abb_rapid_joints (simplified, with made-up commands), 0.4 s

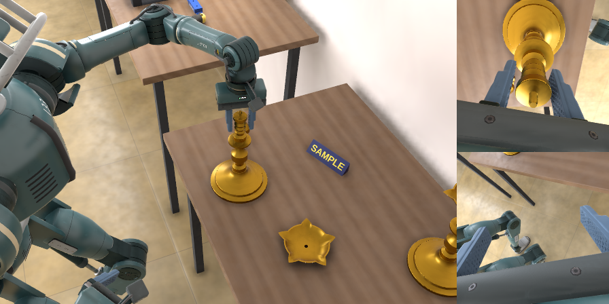R joints 3 68 25 125 -63 87 -16, 345 -270 277, 23 70 -67, 84 -49 -23, 110. L joints 91 43 -79 91 -90 102 -31, 502 221 212, 1 1 -100, -98 -19 -1, 41. Torso joints 315. Base. Camera 507 -647 1032, -3 69 -73, 100 4 0
T_ROB_R: MoveAbsJ [3.0,68.2,25.5,124.9,-63.4,86.7,-15.7], v10, fine, tool0;
T_ROB_R: g_MoveTo 110.0;
T_ROB_L: MoveAbsJ [90.9,42.7,-78.7,90.8,-89.7,102.1,-31.1], v10, fine, tool0;
T_ROB_L: g_MoveTo 41.2;
Set_torso [315.2];
Set_base [0.0,0.0,0.0];

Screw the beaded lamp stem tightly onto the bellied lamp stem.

T_ROB_R: MoveAbsJ [3.0,68.1,25.5,124.9,-63.4,86.7,-15.8], v10, fine, tool0;
T_ROB_L: MoveAbsJ [91.8,42.7,-80.0,90.8,-89.1,101.5,23.6], v20, fine, tool0;
Set_base [0.2,0.0,0.0];
